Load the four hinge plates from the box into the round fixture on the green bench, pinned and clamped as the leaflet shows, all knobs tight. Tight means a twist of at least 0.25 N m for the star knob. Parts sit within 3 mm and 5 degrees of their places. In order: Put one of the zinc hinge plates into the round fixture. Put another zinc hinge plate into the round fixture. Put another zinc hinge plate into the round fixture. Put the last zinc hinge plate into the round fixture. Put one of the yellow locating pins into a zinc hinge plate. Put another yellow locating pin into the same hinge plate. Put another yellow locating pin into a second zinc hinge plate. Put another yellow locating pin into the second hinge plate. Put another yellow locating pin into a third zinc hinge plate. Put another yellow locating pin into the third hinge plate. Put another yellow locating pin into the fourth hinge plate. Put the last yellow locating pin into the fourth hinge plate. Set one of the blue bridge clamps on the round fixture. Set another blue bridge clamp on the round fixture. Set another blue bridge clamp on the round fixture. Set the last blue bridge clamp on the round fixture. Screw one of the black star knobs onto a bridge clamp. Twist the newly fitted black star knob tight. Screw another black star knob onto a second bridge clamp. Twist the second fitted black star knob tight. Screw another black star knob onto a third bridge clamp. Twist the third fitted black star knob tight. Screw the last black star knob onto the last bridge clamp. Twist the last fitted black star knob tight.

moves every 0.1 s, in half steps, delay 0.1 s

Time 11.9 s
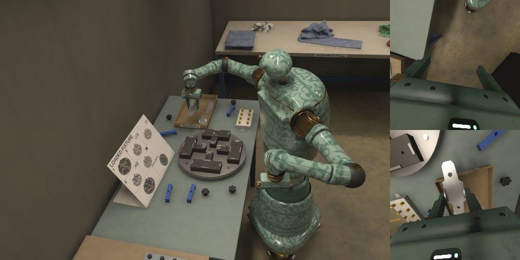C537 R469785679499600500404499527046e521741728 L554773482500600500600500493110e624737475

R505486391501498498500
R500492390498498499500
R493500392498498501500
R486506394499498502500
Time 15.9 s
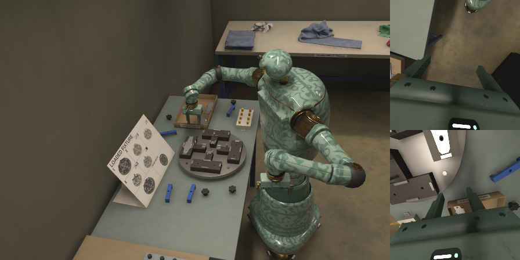C537 R469798659499600500403499524054e510748716 L554773482500600500600500493110e624737475

R528510608
R528512608
R528512608
R526510607
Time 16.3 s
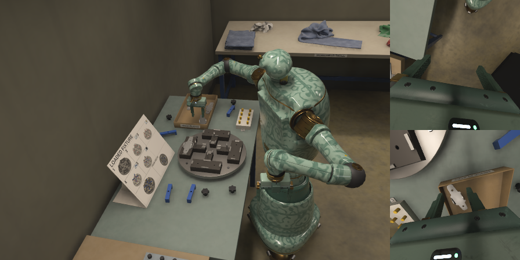C537 R475800682499600500403499525054e526744731 L554773482500600500600500493110e624737475

R526510607501502498500
R526512607
R528512608
R528512608
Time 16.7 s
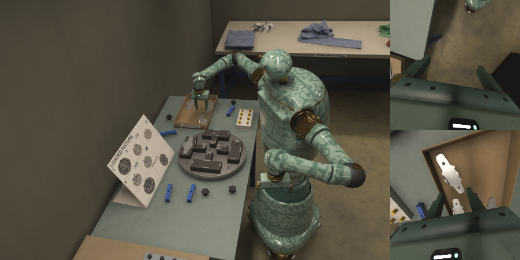C537 R480803706500600500403500526054e541737740 L554773482500600500600500493110e624737475

R526514607
R525514603
R522514591500502500475
R517512567
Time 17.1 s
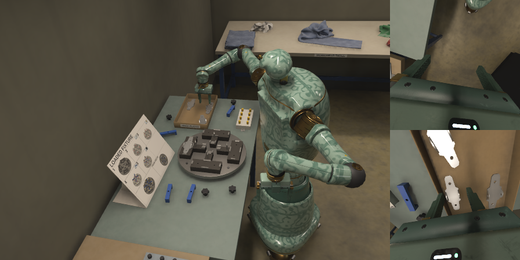C537 R486806728500600500403500526051e552730743 L554773482500600500600500493110e624737475

R512508541
R505504518
R503500505
hold
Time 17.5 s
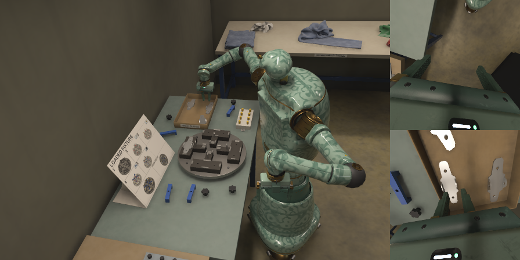C537 R488808736500600500404500527029e555728743 L554773482500600500600500493110e624737475

hold
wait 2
R496516499500500500486
R494534500
R494548500
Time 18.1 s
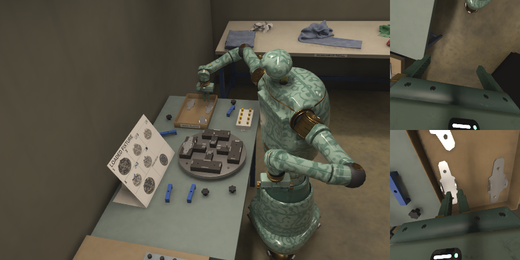C537 R487810735500600500404500527015e555728743 L554773482500600500600500493110e624737475

R498552499
R500544500
R500532500
R502516501
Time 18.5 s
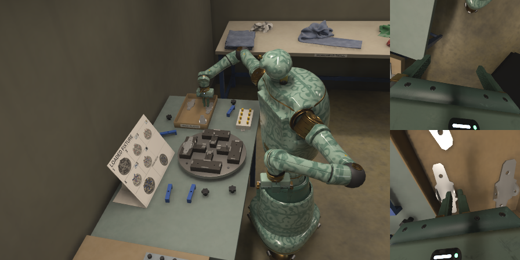C537 R486820735500600500404500527015e551732743 L554773482500600500600500493110e624737475

R502504501
hold
R500500500502500501486
hold
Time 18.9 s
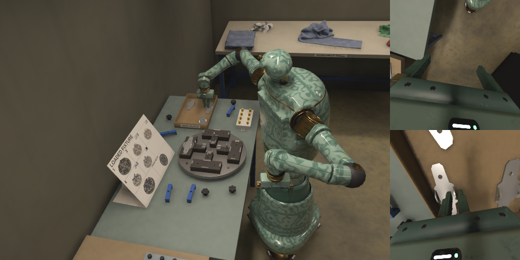C537 R486822735500600500404500527012e550732742 L554773482500600500600500493110e624737475

hold
hold
R500496500
R497478495
R494458486
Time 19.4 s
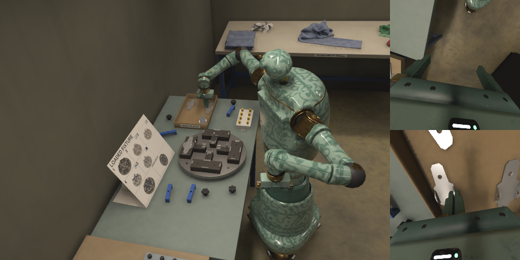C537 R486821735500600501404500527003e550732742 L554773482500600500600500493110e624737475

R483450456
R473450426
R471456409499498498500
R475462404
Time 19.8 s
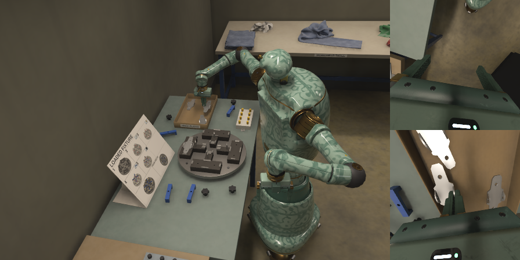C537 R482811724500600501404499527003e549732742 L554773482500600500600500493110e624737475

R480466401
R482466400
R489466399
R493468398
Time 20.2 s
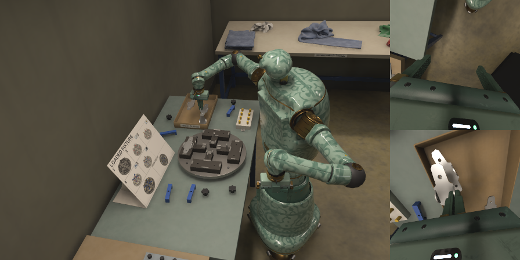C537 R478803703500600500403500526003e541737739 L554773482500600500600500493110e624737475

R499470398e447518473
R503472399500498500500
R508470398
R514474398
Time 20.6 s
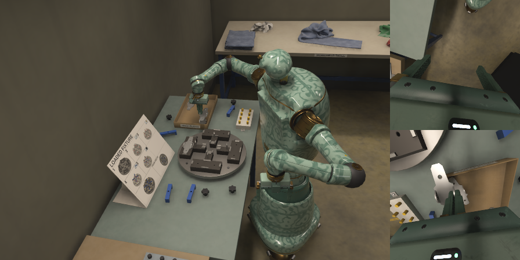C537 R478797681500600501403500525003e530742734 L554773482500600500600500493110e624737475

R518474397
R524476399
R528476400
R534478401498498499500
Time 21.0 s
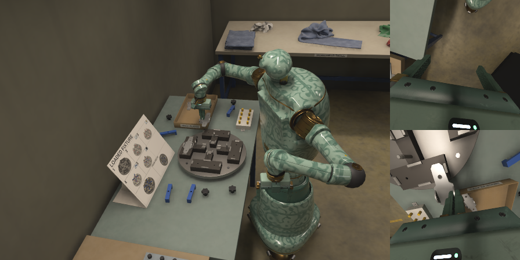C537 R483792659500600501403500525003e517745724 L554773482500600500600500493110e624737475

R538480403
R543482406
R547484407
R552486409
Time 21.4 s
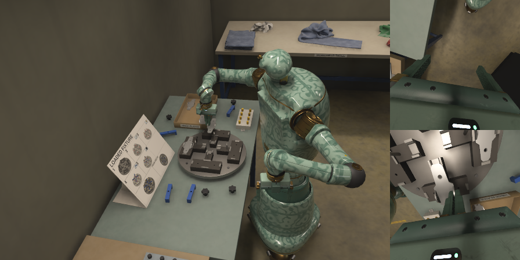C537 R491788638500600501403500525003e506747710 L554773482500600500600500493110e624737475

R558490410
R562494413
R566498419
R569504424498498499500e479506411
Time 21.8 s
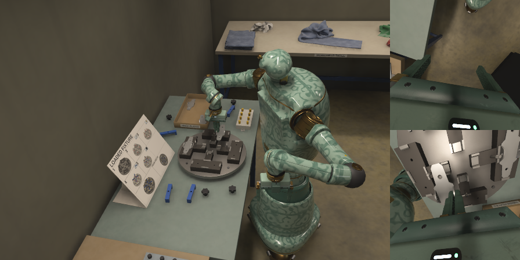C537 R504786619500600501403500525003e497749691 L554773482500600500600500493110e624737475

R569516430e486510415
R567528440e492510423
R546534461
R524532482
